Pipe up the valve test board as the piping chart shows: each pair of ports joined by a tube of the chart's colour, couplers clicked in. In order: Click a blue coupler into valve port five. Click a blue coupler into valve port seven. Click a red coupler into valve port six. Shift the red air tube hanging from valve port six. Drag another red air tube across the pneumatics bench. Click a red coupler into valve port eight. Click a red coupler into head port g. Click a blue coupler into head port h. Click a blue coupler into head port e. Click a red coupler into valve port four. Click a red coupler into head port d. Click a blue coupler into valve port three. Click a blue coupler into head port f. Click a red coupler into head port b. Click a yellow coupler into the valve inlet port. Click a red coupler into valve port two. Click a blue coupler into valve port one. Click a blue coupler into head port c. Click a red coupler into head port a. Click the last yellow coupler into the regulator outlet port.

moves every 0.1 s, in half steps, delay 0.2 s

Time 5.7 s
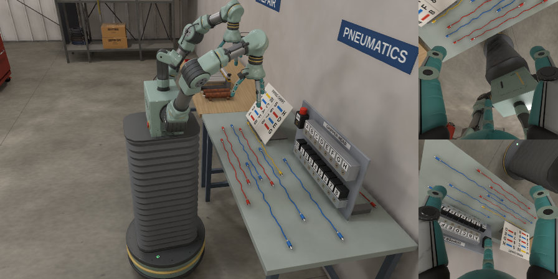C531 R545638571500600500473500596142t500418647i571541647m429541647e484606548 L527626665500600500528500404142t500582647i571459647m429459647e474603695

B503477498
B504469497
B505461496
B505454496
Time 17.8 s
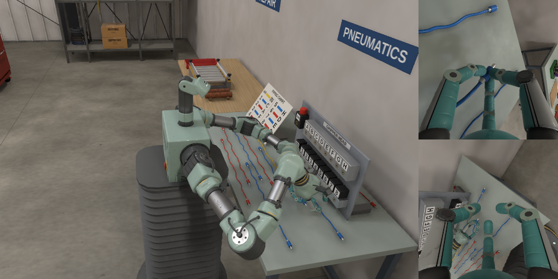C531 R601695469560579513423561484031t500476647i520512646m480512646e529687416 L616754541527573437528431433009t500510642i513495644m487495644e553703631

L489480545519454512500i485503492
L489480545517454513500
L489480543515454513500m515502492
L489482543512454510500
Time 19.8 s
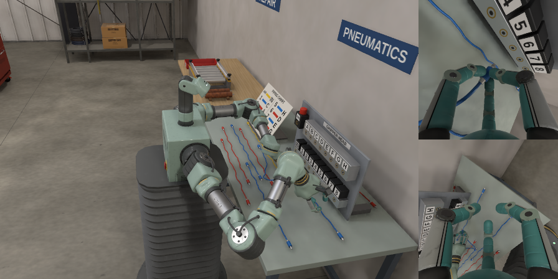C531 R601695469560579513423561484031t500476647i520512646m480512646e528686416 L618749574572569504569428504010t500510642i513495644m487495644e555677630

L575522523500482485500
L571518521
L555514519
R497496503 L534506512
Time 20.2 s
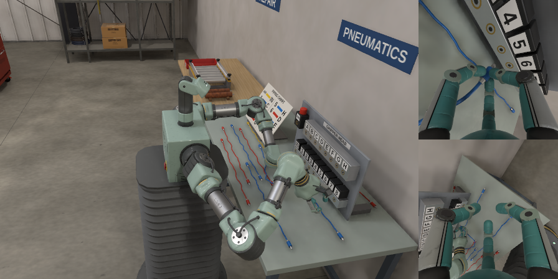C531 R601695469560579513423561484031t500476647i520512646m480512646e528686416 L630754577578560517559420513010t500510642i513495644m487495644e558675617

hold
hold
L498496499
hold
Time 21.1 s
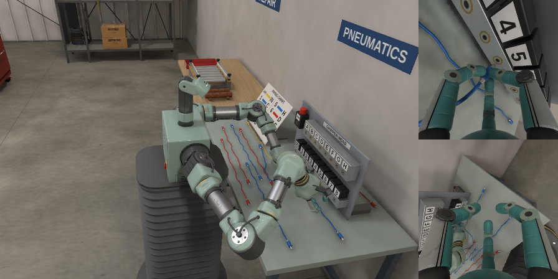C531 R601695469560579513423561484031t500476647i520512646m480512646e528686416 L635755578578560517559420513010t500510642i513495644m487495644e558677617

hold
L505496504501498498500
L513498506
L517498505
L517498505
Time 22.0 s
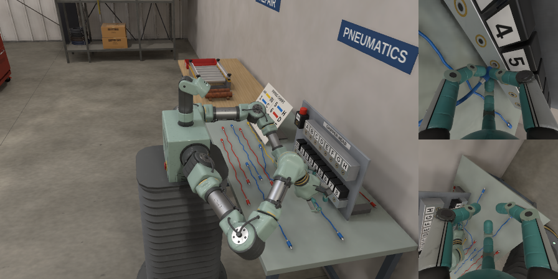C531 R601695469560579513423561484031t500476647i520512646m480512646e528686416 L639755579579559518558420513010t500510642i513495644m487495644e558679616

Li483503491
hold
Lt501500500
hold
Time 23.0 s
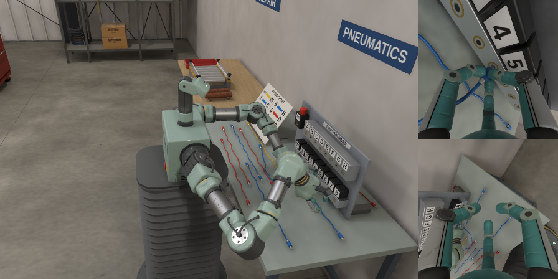C531 R601695469560579513423561484031t500476647i520512646m480512646e528686416 L640755579578560518558420513008t500508642i513494643m488494643e558680616

L517498507
L519498508t500497498
L520498508i476507485
L522498509i477507486m523507486
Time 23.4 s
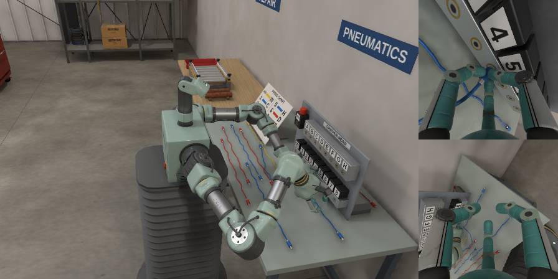C531 R601695469560579513423562484031t500476647i520512646m480512646e528686416 L641755580578560517558420513008t500508641i513493643m488494643e558681615

Lt500498499
L511498505
L507498506t500494496i481510488m519510488
L501498504
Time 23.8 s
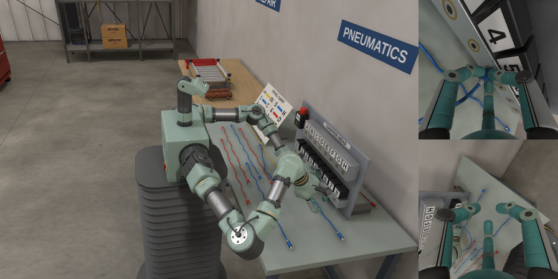C531 R601695469560579513423562484031t500476647i520512646m480512646e529686416 L643755580578560517558420513008t500508641i513493643m488494643e558681615

L497498503
L491498502i480509488m519507489
L487498502
L487498500
hold
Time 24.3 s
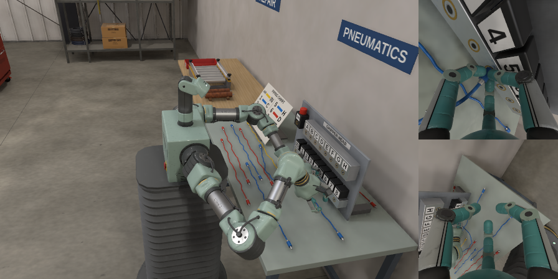C531 R601695469560579513423561484031t500476647i520512646m480512646e528686416 L642755580578559518558420513007t500507640i513495643m488496643e558681615

Li480507488m520505488
Li480506488
hold
Lm520504488
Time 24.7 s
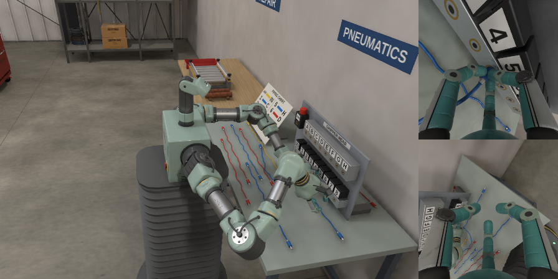C531 R601695469560579513423561484031t500476647i520512646m480512646e528686416 L642755580579559518558419513007t500508640i513496643m488497643e558680616

Lt500496498i487504494m512503494
L494496500t500499500i498501499m502501499
Lt500501500i501499500m499499500
Lt500502500i502499500m498499500
L494498500t500503500i502498500m498498500
L494498500
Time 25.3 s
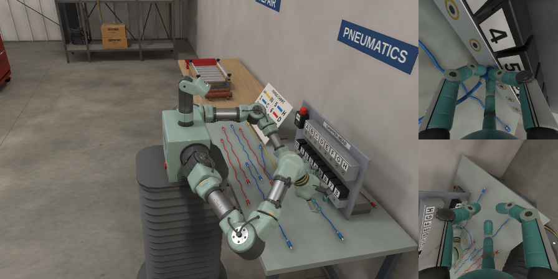C531 R601695469560579513423561484031t500476647i520512646m480512646e528686416 L642755580579559518558419513011t500509641i515495644m485497643e558680616

L490496499
L485492500t500503501i501499500m499498500e500488494
L476484497t500505503i502497501m498497502e499478496
L462468495t500506503m497496502e499462498
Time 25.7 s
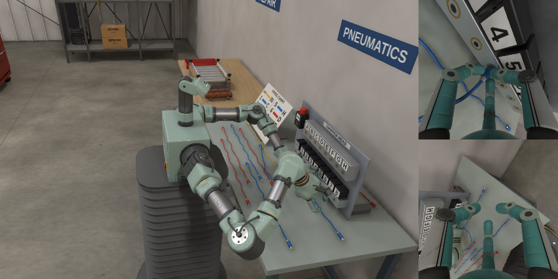C531 R601695469560579513423561484031t500476647i520512646m480512646e528686416 L641755579578559518558420513015t500512641i516494644m484495643e558680616

R500502506 L443450493t500507503i503496502m497496502e495448509
R513518519 L420430503499498502500t500506503m497496502e489424524
R529538536499502502500 L404422521501500504500t500505502m498497501e480408538
R546558554498512512500 L399420551500500506500i501498501e470406564
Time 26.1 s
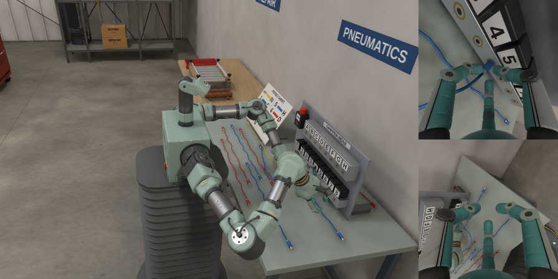C531 R602696470560579513423561484031t500476647i520512646m480512646e529687416 L633749578579559518558419513026t500520645i519490646m481490646e557672617

R557570567498524520500 L403428579500500506500e461416587
R562570573496532526500e617520581 L411436603498498508500e451426606
R560566572496538528500e609498583 L415440614498498508500t500501500e441432614
R557560567496540528500e595482579 L416442619497500510500e429434617
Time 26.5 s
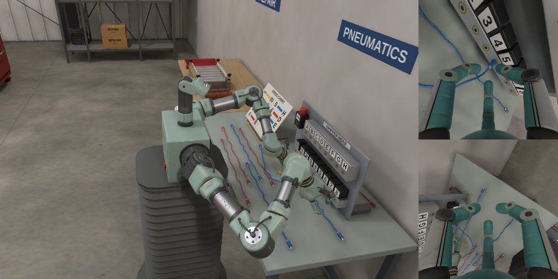C531 R610706478554584507417554491031t500476647i520512646m480512646e543692425 L619737588577562517560421513030t500523646i520488647m480489646e552657629

R552558562499544525500e585478578 L414442618497500510500
R553558560500546521500e578482580 L415442616497500510500
R553558560502548515500e572484580 L415444614497500510500e400462622
R554560562502548509500e567490583 L417444615499500510500e390484630
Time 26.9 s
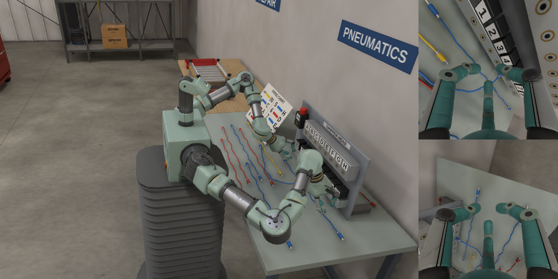C531 R619717488541591496410541510031t500476647i520512646m480512646e557689437 L606729606574565516564424515031t500524646i520488647m480489646e540647648

R554560562500548500500e561492583 L417446615499500510500e379508637
R552560562496548493500e555496581 L419446617499500510500e368520634
R549558559494546486500e550494582 L419444617497500510500e357530626
R543558557489544480500e547494585 L417444617497500510500e351540614
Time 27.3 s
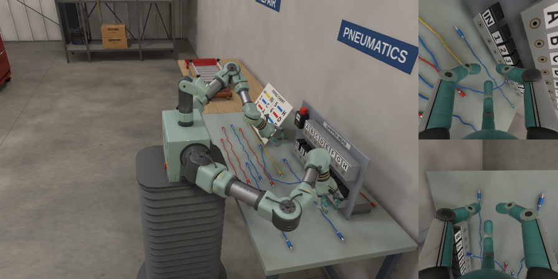C531 R628727497536592486414538534031t500476647i520512646m480512646e567687449 L593720624570569516568428515031t500524646i520488647m480489646e521645669

R543556553487542475500e544496589 L417444615497500510500e347544598
R539558551483538472500e544494597 L417444615499500510500e345546583
R540558548481536471500e543488607 L419446616499500510500e350554568
R538562547477534472500e539488618 L420444614500500508500e354560556
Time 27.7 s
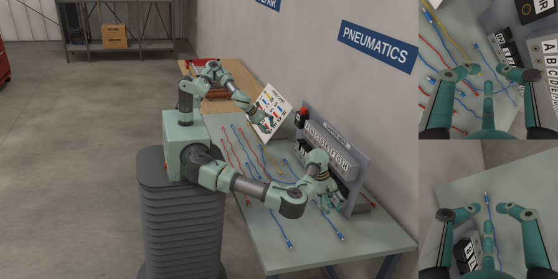C531 R636737506542585469431552551031t500476647i520512646m480512646e574686463 L579711645566574515572432516031t500524646i520488647m480489646e497651686

R537564543475534472500e536494630 L420446614498500508500e363574544
R536570540473534471500e531512645 L418446613498500508500
R536576532475530474500e520530640 L421448610498502508500
R530580517477524479500e512540627 L426450599500502506500
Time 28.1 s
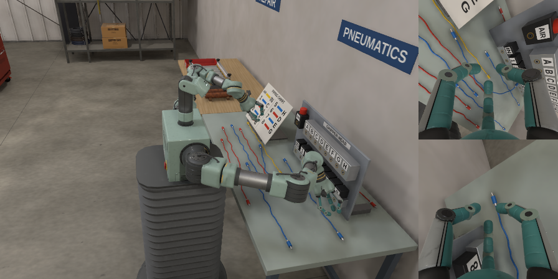C531 R642748513546573449450568554031t500476647i520512646m480512646e580685482 L566703664563577514575436517031t500524646i520488647m480489646e473662694

R526578504484518485500e503542601 L437456583500502506500
R517566493491510489500e500534569 L452466563
R512548489 L466476542
R505526491 L481484521
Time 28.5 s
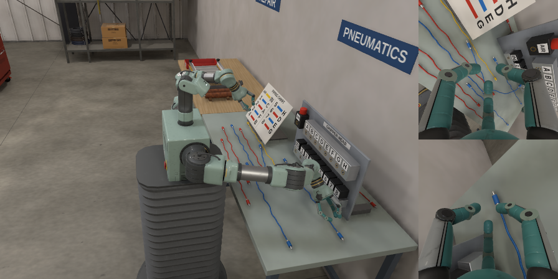C531 R647760514546564438462577551031t500476647i520512646m480512646e581690499 L557697677561578513577438517031t500524646i520488647m480489646e460672696

R500512494500500500500
L496494501
hold
hold
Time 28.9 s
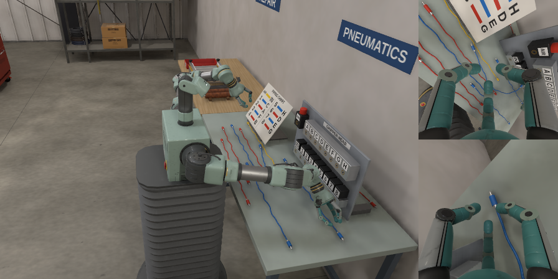C531 R647762513546564438462577551031t500476647i520512646m480512646e581692500 L556696679560579513577438516031t500524646i520488647m480489646e458674696

R499496498
hold
R499496498
L498496493
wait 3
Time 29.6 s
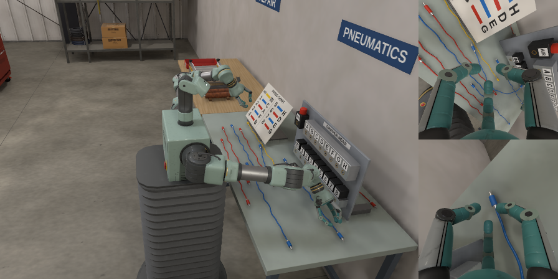C531 R647762513546564438462577551031t500476647i520512646m480512646e581692500 L556696679560579513577438517031t500524646i520488647m480489646e458673696

R499498496
R503504489e500506506
R511512478e498504506
R518520468500498500500
R523524465
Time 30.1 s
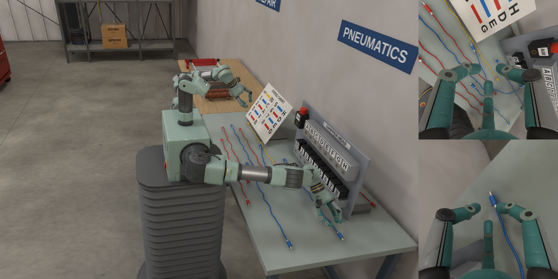C531 R648763512546564438462577551031t500476647i520512646m480512646e581692500 L556696679560579513577438517031t500524646i520488647m480489646e458673696

R524530463
R521532467501498498500
R514530475
R507528483t500502500i498499501m502499501
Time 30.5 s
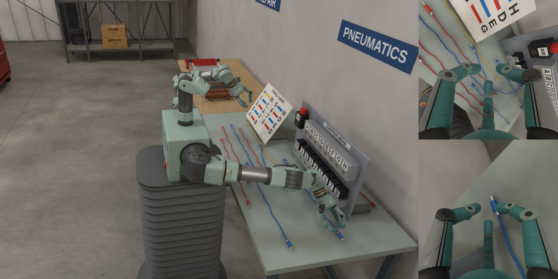C531 R652768507546564438461577551031t500476647i520512646m480512646e581695500 L556695679560579513577438516031t500524646i520488647m480489646e458673696

R503522490t500504499i496498499m504498499
R499518496t500504500i498499500m502499500
R499512498t500503499i497498499m503498499
R499510498t500507497i491495496m509495496
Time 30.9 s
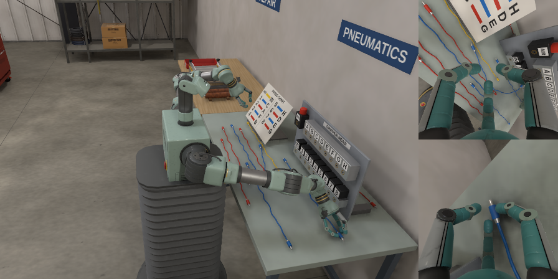C531 R653772505547563439462577551026t500479646i518511646m482511646e580699500 L556696679560579513577438517031t500524646i520488647m480489646e458673696

Rt500502499i498499499m502499499
Rt500505498i493497497m507496497
Rt500508497i488494494m512494494
Rt500507497i490496495m510495495 L499498496
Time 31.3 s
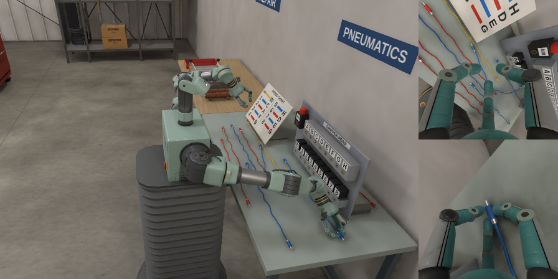C531 R653773505547563439462577550018t500484645i515507645m485508645e580700500 L555696679560579513577438517031t500524646i520488647m480489646e458673696

Rt500506497i487495493m513495493
Rt500505497i486495492m514496493
R497488497
R497480497t500504498
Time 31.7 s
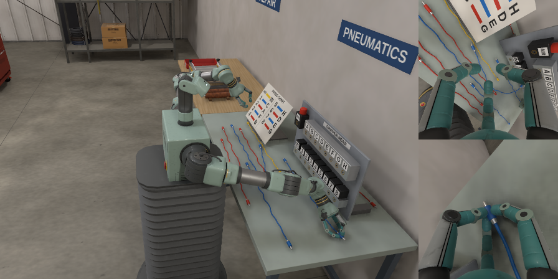C531 R653774505547563439462577550010t500490642i514505644m487504643e580701500 L556696679560579513577438517031t500524646i520488647m480489646e458673696

R497466497i485495492
R497456497e507466498
R498448499
R498448499
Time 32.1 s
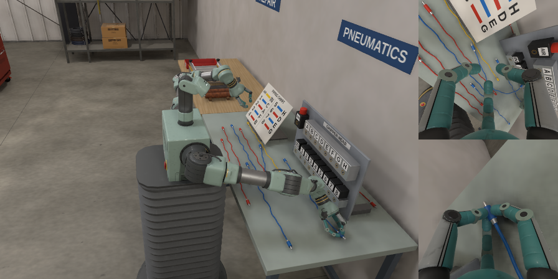C531 R653770505547563439462577550009t500491642i514505644m487504643e580697499 L556696679560579513577438517031t500524646i520488647m480489646e458673696

R499462498
R497478497
hold
Rt500503499m514497493
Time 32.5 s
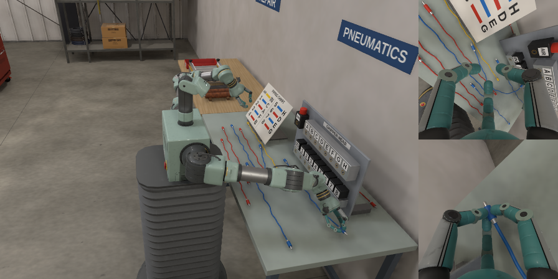C531 R653764505547563439462578550009t500491642i514505644m487504643e581692498 L556696679560579513577438517031t500524646i520488647m480489646e458673696

hold
hold
Ri485496492
hold
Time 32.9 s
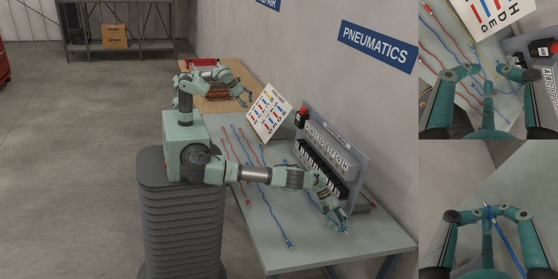C531 R653764505547563439462577550009t500491642i514505644m487504643e581692498 L556696679560579513577438517031t500524646i520488647m480489646e458673696

R499498496
R500498494
hold
R497498495
Ri484496492
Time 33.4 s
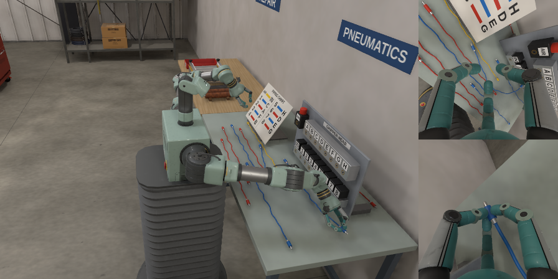C531 R654764505547563439462577550009t500491642i514505644m487504643e581692498 L556696679560579513577438517031t500524646i520488647m480489646e458673696

hold
Rm514498493
hold
hold
hold
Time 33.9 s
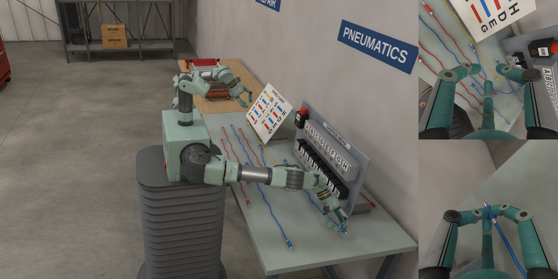C531 R653764504547563439462577550009t500491642i514505644m487505643e581692497 L556696679560579513577438517031t500524646i520488647m480489646e458673696

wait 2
Rm515497493
R497492497
R492474498
R487452500499496502500
R469438507495484503500m515498493
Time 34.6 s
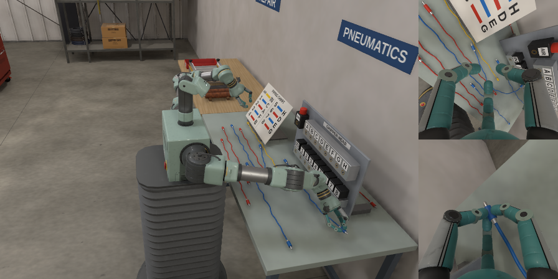C531 R653763504547563439462577550009t500491642i514505644m487505644e581691497 L556696679560579513577438517031t500524646i520488647m480489646e458673696

R450434514490472505500t500502499
R432442519483462507500i483496491
R423450521481458509500
R420458530481458509500
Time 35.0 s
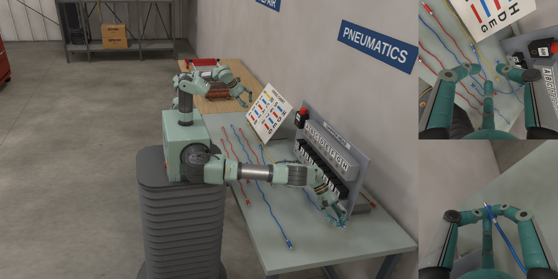C531 R648754507553562442455579542009t500491642i514506644m487505644e581680491 L556696679560579513577438517031t500524646i520488647m480489646e458673696

R422464543481458509500
R428470558479458508500
R436476573477456508500
R445480584477456508500
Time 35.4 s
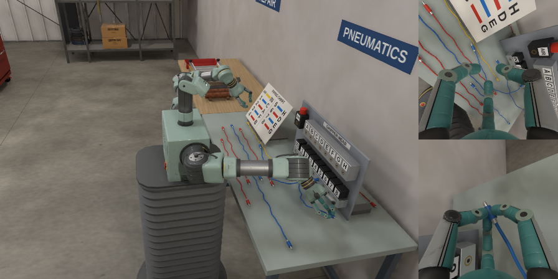C531 R636748513563558449444580521009t500491642i514506644m487505644e580670490 L556696679560579513577438517031t500524646i520488647m480489646e458673696

R452484590477458508500
R459490594477458508500i483497491m515497492
R463492595477458508500
R467496596477458508500
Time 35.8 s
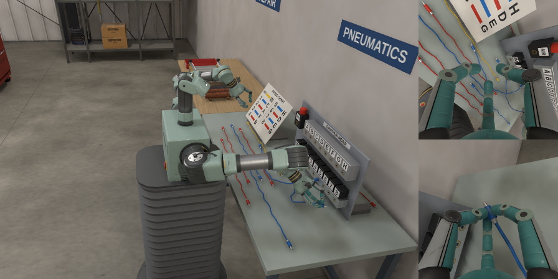C531 R628745529573555459438578494009t500491642i514506644m487505644e580666500 L556696679560579513577438517031t500524646i520488647m480489646e458673696

R467498595475460507500
R467500595475460507500
R467500595475460507500
R470504593475458507500
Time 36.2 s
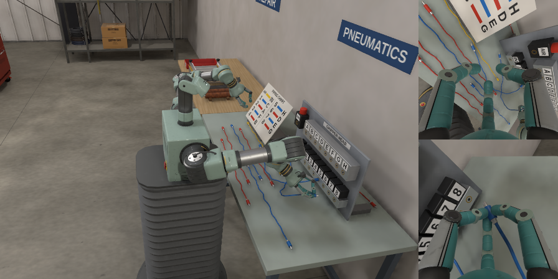C531 R623745545579553469439573470009t500491642i514506644m487505644e579664512 L556696679560579513577438517031t500524646i520488647m480489646e459673696

R478508587473458506500m515498492
R500518563473458506500
R523528534473460506500i482497490
R548536494473460506500e507520490
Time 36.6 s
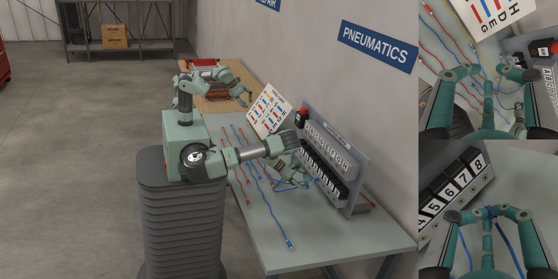C531 R620746558582552478445566449009t500491642i514506644m487505643e577664522 L556696679560579513577438517031t500524646i520488647m480489646e459673696

R563540465474462505500t500501500e508508475
R575534458480470504500e509510469
R582528464e510522474
R574516483e510530480
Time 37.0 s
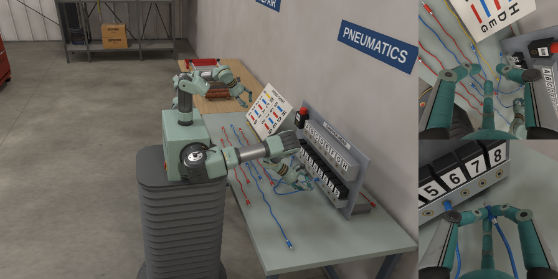C531 R629753556584552487455555430009t500491642i513506644m487505643e578666520 L556696679560579513577438516031t500524646i520488647m480489646e459673696

R559510493
R534502498
R515500498
L497496497
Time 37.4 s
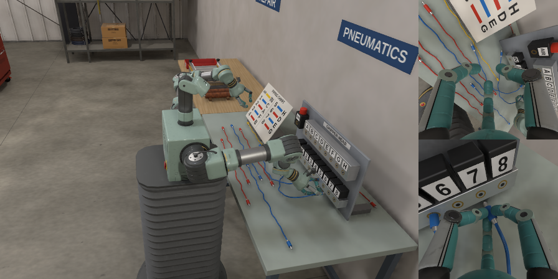C531 R640755554584553489457553427009t500491642i513506644m487505643e579669517 L556696679560579513577438517031t500524646i520488647m480489646e458673696

hold
Rm516498492
Ri482496490
R502496499
R510496501498500499500
R516496501498502499500
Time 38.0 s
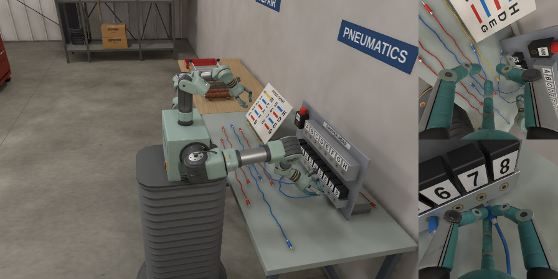C531 R641755554584553489457554427009t500491642i513506644m487505643e579670517 L556696679560579513577438517031t500524646i520488647m480489646e458673696

R518496503
R516498503
R514496502
R511498499
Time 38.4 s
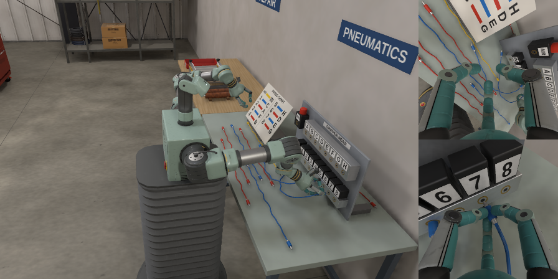C531 R643755555584552488457553427009t500491642i513506644m487505643e579671518 L556696679560579513577438517031t500524646i520488647m480489646e458673696

R509496498
hold
hold
hold
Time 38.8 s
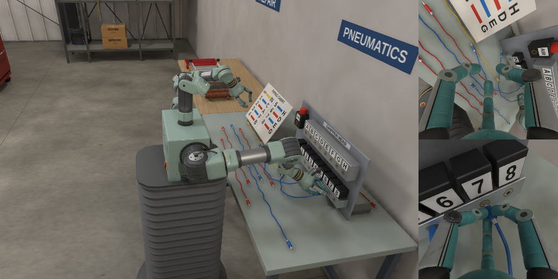C531 R645755555584552488457553427009t500491642i513506644m487505643e579672518 L555696679560579513577438517031t500524646i520488647m480489646e458673696

Rt501503498i479494488m519496490
R507498498t501506497i476492485m522494487
R511498499502500501500i475492484m523494487
R513498500m523494486
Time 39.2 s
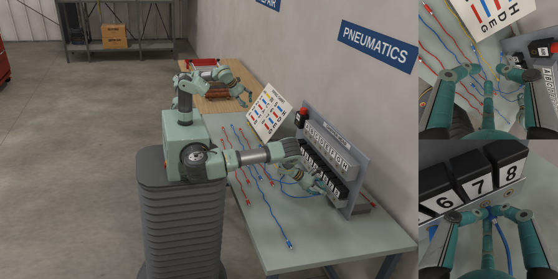C531 R645755555584553488457553427008t500492642i513506644m487505643e579672518 L556696679560579513577438517031t500524646i520488647m480489646e459673696

R515498500
R515498500
R518498501
R521498500
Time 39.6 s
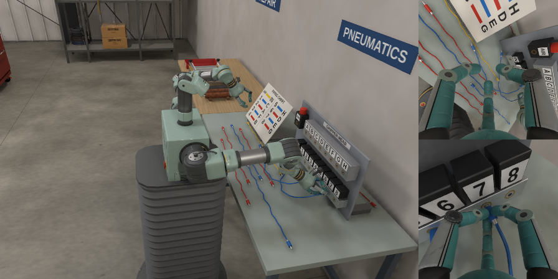C531 R646755556584553488456553427008t500493641i513507644m487506643e579673517 L555695679561579513577438517031t500524646i520488647m480489646e459673696

R523498501t501503498
R523500501i477490485
R525500501m524495486
Rm524496487
